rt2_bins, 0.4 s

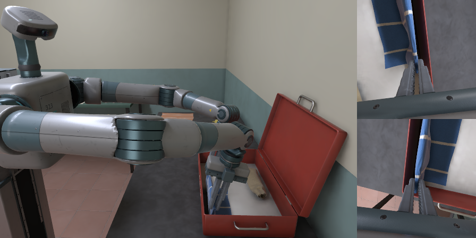R 677 -117 97, -24 2 -97, 97 0 -24, 10. L 677 94 96, -24 -2 -97, -97 0 24, 9. Base. Camera 595 -805 625, -5 95 -31, 100 5 -1

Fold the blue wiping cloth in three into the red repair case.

0 124 128 125 128 131 128 244 124 128 125 127 131 128 244 128 128 128
